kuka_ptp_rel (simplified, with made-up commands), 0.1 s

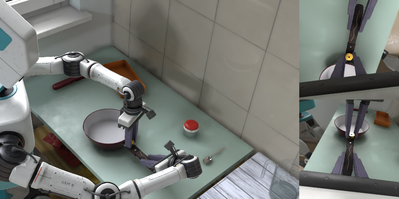R joints 66 28 -43 44 -75 106 -94, 540 -173 833, -27 76 -59, 94 34 0, 27. L joints 91 -7 -82 56 -94 97 -167, 506 -76 849, 0 0 -100, -77 -64 0, 26. Torso joints 242. Base. Camera 58 -1187 2093, 32 69 -65, 93 -36 7

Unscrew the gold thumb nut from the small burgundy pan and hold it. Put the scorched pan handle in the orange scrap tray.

R: GRIP(0.0)
L: GRIP(0.0)
